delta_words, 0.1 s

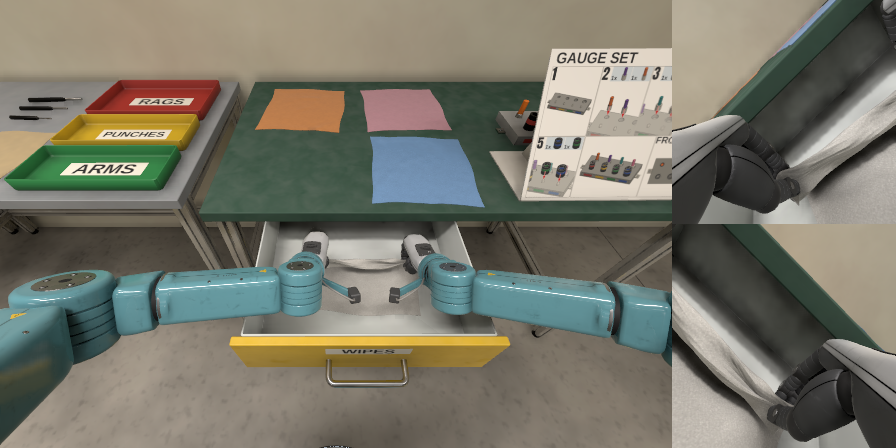R 167 575 381, -1 96 26, -3 -26 96, 1, tips 15 42 123, 18 58 125, 5 58 125. L -36 551 368, 1 96 27, -2 27 -96, 0, tips 16 -44 123, 17 -57 126, 4 -49 123. Base. Head 0 49. Camera 1310, 0 75 66, 100 0 0

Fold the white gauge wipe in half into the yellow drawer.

R right 1 down 4 near 5 tipnear 4 cw 1 close 1t503523489i501482493m500492496 L right 1 down 10 near 11 tipnear 4 ccw 1t503477489i503520492m501503498
